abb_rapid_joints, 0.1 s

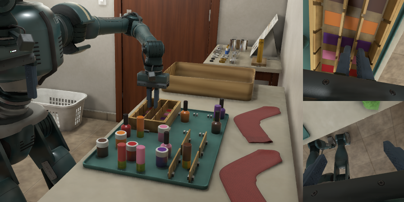R joints 117 76 -89 128 -67 107 -124, 310 -301 270, 0 0 -100, 0 -100 0, 110. L joints 76 81 -89 129 -99 81 -33, 326 326 65, -1 0 -100, -99 -17 1, 13. Torso joints 382. Base. Camera 886 -786 520, -43 84 -33, 89 46 2
T_ROB_R: MoveAbsJ [117.2,75.9,-88.8,127.9,-67.1,107.3,-124.5], vmax, fine, tool0;
T_ROB_R: g_MoveTo 110.0;
T_ROB_L: MoveAbsJ [76.3,81.5,-89.3,128.6,-99.3,81.3,-32.7], vmax, fine, tool0;
T_ROB_L: g_MoveTo 13.0;
Set_torso [382.4];
Set_base [0.0,0.0,0.0];

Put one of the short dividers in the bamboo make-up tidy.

T_ROB_R: MoveAbsJ [117.1,75.9,-88.8,127.8,-67.2,107.2,-124.6], vmax, fine, tool0;
T_ROB_L: MoveAbsJ [80.6,76.5,-89.8,126.0,-96.6,84.2,-30.6], vmax, fine, tool0;
T_ROB_L: g_MoveTo 16.0;
